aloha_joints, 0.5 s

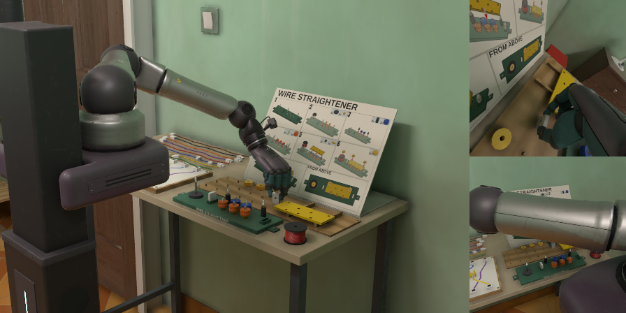R joints -52 89 -66 87 49 48 73, 563 -19 28, 0 0 -100, 7 -100 0, 9, tips 15 29 124, 16 61 125, 7 44 71, -10 40 63, -21 39 57. Torso joints 766. Base. Camera -634 -1068 632, 67 68 -30, 71 -70 0
[-0.901, 1.557, -1.145, 1.522, 0.847, 0.830, 1.283, 0.09, 0.015, 0.029, 0.124, 0.016, 0.061, 0.125, 0.007, 0.044, 0.071, -0.010, 0.040, 0.063, -0.021, 0.039, 0.057, 0.766, 0.000, 0.000, 0.000]

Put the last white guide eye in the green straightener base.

[-0.940, 1.398, -1.111, 1.730, 0.866, 0.611, 0.972, 0.00, 0.016, 0.040, 0.121, 0.017, 0.051, 0.122, 0.007, 0.044, 0.066, -0.010, 0.040, 0.058, -0.021, 0.040, 0.053, 0.767, 0.000, 0.000, 0.000]
